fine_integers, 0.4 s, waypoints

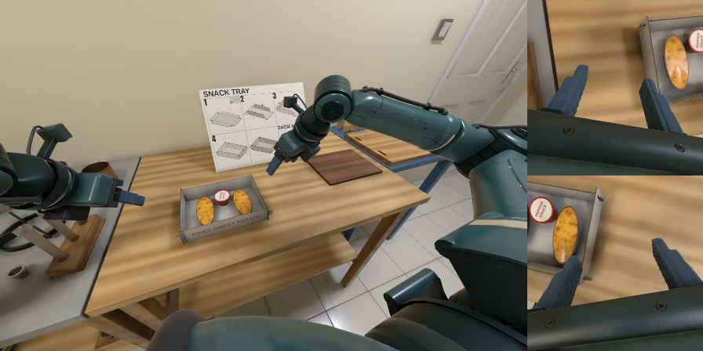R 452 -233 144, 44 17 -88, 35 -94 0, 80. L 461 142 144, 53 -22 -82, -39 -92 0, 60. Base. Camera 109 -33 414, 72 -30 -62, -39 -92 0
45191,-23276,14448,-29182,-5205,-7319,8010,46094,14224,14427,28340,-5803,8891,5952,0,0,0

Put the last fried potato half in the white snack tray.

done
